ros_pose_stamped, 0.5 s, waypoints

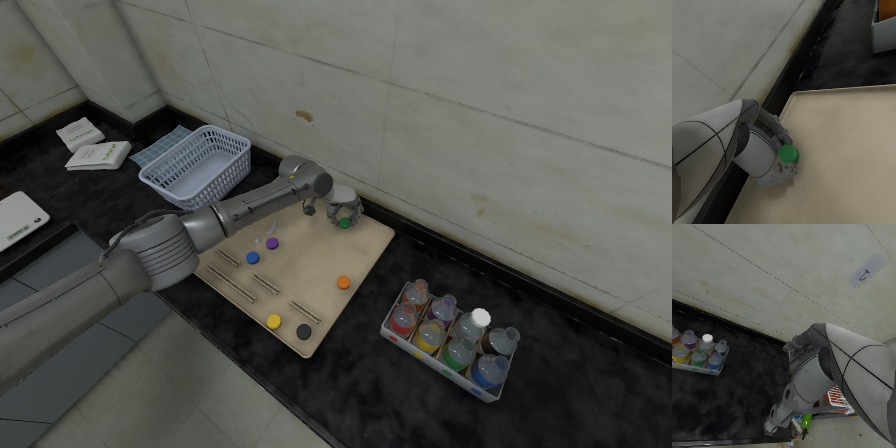R 631 -151 1206, 0 0 -100, 100 0 0, 104, tips 9 -10 133, 25 112 135, 7 113 135, -11 113 131. L 767 501 775, 0 0 -100, -93 38 0, 26, tips 15 -27 134, 25 -69 135, 6 -70 135, -11 -45 61. Base. Camera 451 71 1470, 33 50 -80, 81 -58 -3
right_pose: {position: {x: 0.6314, y: -0.1506, z: 1.2062}, orientation: {x: -0.707, y: -0.707, z: 0.001, w: 0.000}}
right_gripper: {position: 0.1037}
right_thumb: {thumb_x: 0.0088, thumb_y: -0.0099, thumb_z: 0.1331}
right_index: {index_x: 0.0249, index_y: 0.1122, index_z: 0.1349}
right_middle: {middle_x: 0.0065, middle_y: 0.1127, middle_z: 0.1353}
right_ring: {ring_x: -0.0114, ring_y: 0.1131, ring_z: 0.1314}
left_pose: {position: {x: 0.7665, y: 0.5011, z: 0.7749}, orientation: {x: 0.559, y: -0.829, z: -0.001, w: 0.001}}
left_gripper: {position: 0.0262}
left_thumb: {thumb_x: 0.0147, thumb_y: -0.0272, thumb_z: 0.1339}
left_index: {index_x: 0.0253, index_y: -0.0690, index_z: 0.1351}
left_middle: {middle_x: 0.0059, middle_y: -0.0702, middle_z: 0.1349}
left_ring: {ring_x: -0.0106, ring_y: -0.0447, ring_z: 0.0614}
base: {forward: 0.0000, left: 0.0000, turn_left: 0.000}

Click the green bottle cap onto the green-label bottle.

right_pose: {position: {x: 0.6311, y: -0.1503, z: 1.2064}, orientation: {x: -0.707, y: -0.707, z: 0.001, w: 0.001}}
left_pose: {position: {x: 0.7629, y: 0.4636, z: 0.8404}, orientation: {x: 0.559, y: -0.829, z: -0.001, w: 0.001}}
left_gripper: {position: 0.0110}
left_thumb: {thumb_x: 0.0158, thumb_y: -0.0543, thumb_z: 0.1249}
left_index: {index_x: 0.0233, index_y: -0.0550, index_z: 0.1302}
left_middle: {middle_x: 0.0059, middle_y: -0.0571, middle_z: 0.1293}
left_ring: {ring_x: -0.0106, ring_y: -0.0467, ring_z: 0.0604}
